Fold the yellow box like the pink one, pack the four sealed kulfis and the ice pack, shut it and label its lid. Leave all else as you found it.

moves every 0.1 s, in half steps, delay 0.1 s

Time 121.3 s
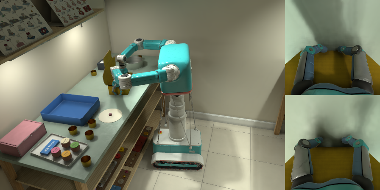C531 R432771760500600501558501419067t500460623i540500623m500539623r460500623e473708818 L423770702500600500420500440031t500529622i528500621m500484622r484500622e450709634

Lt500505500i506500500m500486500
Li501500500
Lm500497500r497500500
R503498501 L502498499
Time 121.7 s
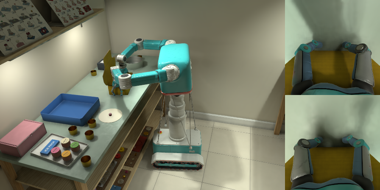C531 R432771760500600501558501419068t500459623i541500623m500540623r459500623e473708818 L423770702500600500420500440067t500541623i541500622m500460623r460500623e450709634

R502490503497498499500 L501490497502500499500
R503484505496496498500 L500484496
L501486497
hold
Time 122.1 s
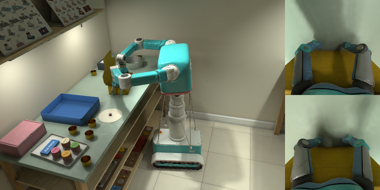C531 R432769760501600500560499420068t500459623i541500623m500540623r459500623e473707819 L423768701500600500420501440068t500541623i541500623m500460623r460500623e450708634

R501496502
hold
hold
hold
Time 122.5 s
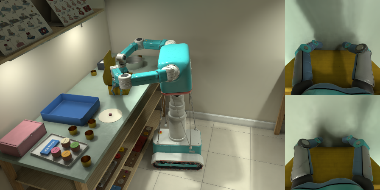C531 R432769761501600500560499420068t500459623i541500623m500540623r459500623e473707820 L423768701500600501420501440068t500541623i541500623m500460623r460500623e450708633

R503496498
R504496500 L504496500
hold
L502496499
hold
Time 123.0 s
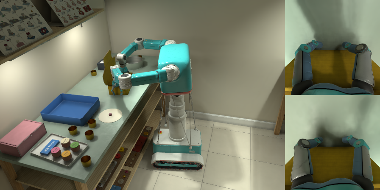C531 R432769761501600500560499420068t500459623i541500623m500540623r459500623e473707820 L423768701500600501420501440068t500541623i541500623m500460623r460500623e450708633

hold
R502492499 L502492499
R502480499e503504501 L502480499e502490499
R502466499e504500500 L503466501e504476500
R502454499e506490498 L503454501e506464501
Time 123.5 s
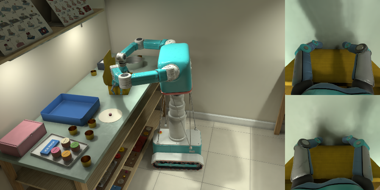C531 R432766760502600500560499420068t500459623i541500623m500540623r459500623e474707820 L423765701500600501420501440068t500541623i541500623m500460623r460500623e450707633

R503444501e506480498 L503446501e506458501
R500450500e505476497 L500450500e506460501
R500454500e505474497 L500454500e506462501
R502456499e505472497 L502456499e506460501
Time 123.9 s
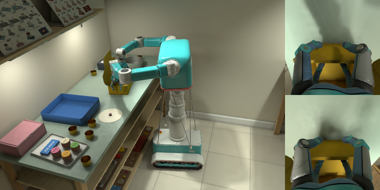C531 R432756761502600500560499420068t500459623i541500623m500540623r459500623e475703819 L423755701500600501420501440068t500541623i541500623m500460623r460500623e451698633

R503454501e505470497 L502454499e504458500
R502454499e505468497 L503454501e503458501
R502456499e503470498 L503454501e506462501
R502458499e503472498 L503456501e503464501
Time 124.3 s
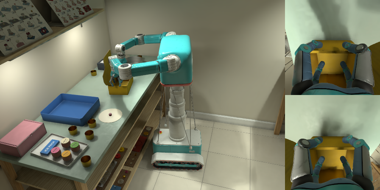C531 R433746761502600500560499420068t500459623i541500623m500540623r459500623e476696819 L423746701500600501420501440068t500541623i541500623m500460623r460500623e452689634

R501462502e503478498 L502464499e503468501
R501466502e503480498 L502466499e503468501
R502468499e505482497 L500468500e503472501
R503478498e504488495 L503478501e503478501
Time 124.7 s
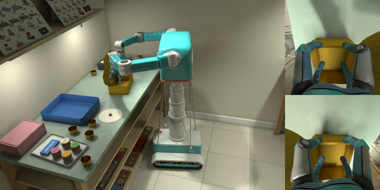C531 R432739761502600500560499420068t500459623i541500623m500540623r459500623e476691818 L423738701500600501420501440068t500541623i541500623m500460623r460500623e452682634

R502490499e503498498
Re502504499 L502498499
hold
hold
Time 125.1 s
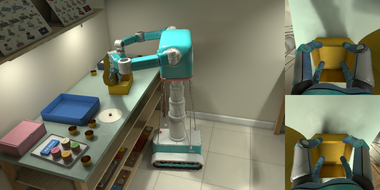C531 R432738761502600500560499420068t500459623i541500623m500540623r459500623e477690817 L423737701501600501420501440068t500541623i541500623m500460623r460500623e453679634

hold
B500500501
B498500505
B496500513
B494500522
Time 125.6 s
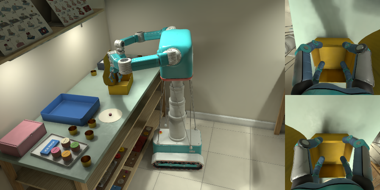C531 R432738760502600500560499420068t500459623i541500623m500540623r459500623e477690817 L424737700501600501420501440068t500541623i541500623m500460623r460500623e453679634

B492501529
B489501536
R502498499 L502496499 B487502544
L503496498 B485504551
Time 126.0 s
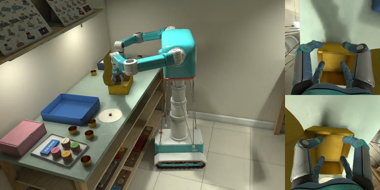C531 R433737751502600500567499426068t500459623i541500623m500540623r459500623e473690812 L430737691500600501426501433068t500541623i541500623m500460623r460500623e463679628

R501496497 B483505559
L502498499500498500500 B481506571
B479507582
B478508592
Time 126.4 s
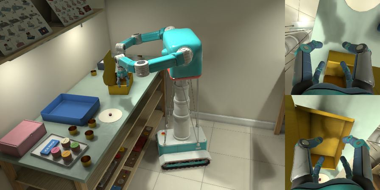C531 R437737737502600500576499435068t500459623i541500623m500540623r459500623e469690803 L441736677500600501435501424068t500541623i541500623m500460623r460500623e482679619

R502498499 L502496499 B478510599
B478511604
R499498498 B478513608
L502498499 B477515610
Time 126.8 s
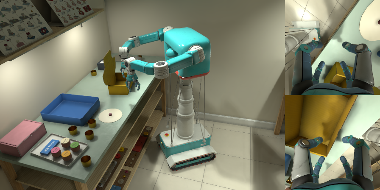C531 R446737714502600501588499452068t500459623i541500623m500540623r459500623e463690787 L462736656500600501453501412068t500541623i541500623m500460623r460500623e513679609

B476517610
R502498499500498500500 B475520611
B475522611
B475524611
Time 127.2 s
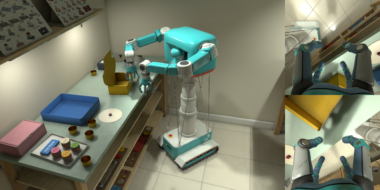C531 R459737691502600501597499476068t500459623i541500623m500540623r459500623e458690765 L489736638500600501476501403068t500541623i541500623m500460623r460500623e550679605

B475527610
B476529608
B476531605
L500498500 B476534602
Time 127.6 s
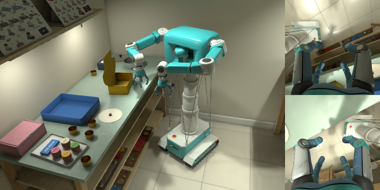C531 R477737671501600501600499499068t500459623i541500623m500540623r459500623e458690743 L519736628500600501500501400068t500541623i541500623m500460623r460500623e585679609

B477536598
B479539594
B480541590
B480543584
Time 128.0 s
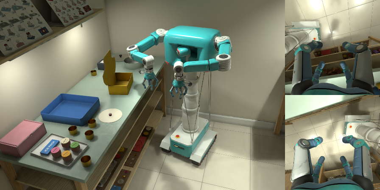C531 R495737658501600502598499520068t500459623i541500623m500540623r459500623e462690724 L544736624500600501520501402068t500541623i541500623m500460623r460500623e614679619

B482545577
B484547570
R498498501 B485549565
B487550558
